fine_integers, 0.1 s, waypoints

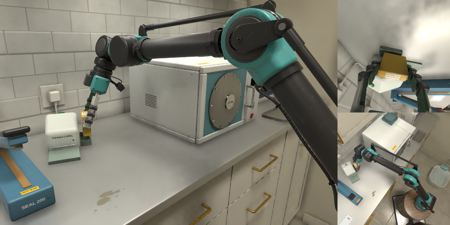R 695 646 986, -15 34 -93, -92 -39 1, 69. Camera -101 358 1274, 95 0 -31, 1 -100 2
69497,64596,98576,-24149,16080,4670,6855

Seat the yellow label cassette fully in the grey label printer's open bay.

70660,65437,98376,-23999,16185,4642,5476
